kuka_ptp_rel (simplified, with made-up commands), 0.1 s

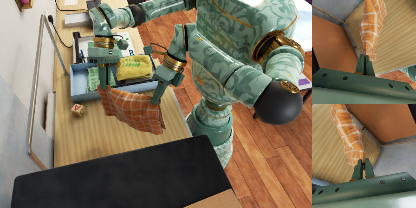R joints 82 8 -53 75 101 -101 -43, 577 47 254, 27 51 -82, 67 51 54, 9. L joints 116 42 -95 126 115 -114 65, 450 174 253, 49 14 -86, -70 -53 -48, 3. Torso joints 393. Base. Camera 649 605 795, -27 -58 -76, -91 41 1

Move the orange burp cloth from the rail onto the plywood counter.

R: PTP_REL {A1 -0.02, A2 -2.56, A3 0.55, A4 -4.55, A5 0.65, A6 0.57, A7 -5.50}
R: GRIP(7.3)
L: PTP_REL {A1 0.71, A2 -0.18, A3 -1.77, A4 1.02, A5 0.76, A6 -0.11, A7 4.62}
L: GRIP(4.3)
